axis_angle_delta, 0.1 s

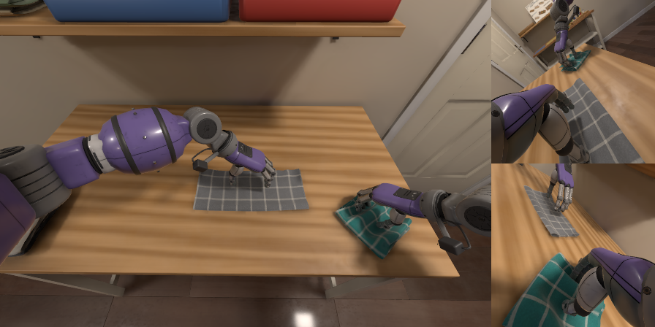R 381 -328 817, 1 0 -100, 81 59 1, 41, tips 15 19 124, 21 75 125, 4 75 125, -12 70 122. L 468 -12 843, 0 0 -100, 1 100 0, 80, tips 15 1 124, 21 -94 125, 4 -94 126, -12 -94 122. Base. Head 0 52. Camera 158 0 1317, 62 0 -78, 0 -100 0

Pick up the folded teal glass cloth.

right position: -0.2 0.1 -0.1; rotation: 0.00 0.00 1.00 1.0; gripper: 4.0; thumb: 0.1 0.1 0.0; index: 0.0 -0.2 0.0; middle: 0.0 0.0 0.0; ring: 0.0 0.0 0.0
left position: 0.0 0.0 0.0; gripper: 8.0; thumb: 0.0 0.0 0.0; index: 0.0 0.0 0.0; middle: 0.0 0.0 0.0; ring: 0.0 0.0 0.0
base: 0.0 0.0 0.0
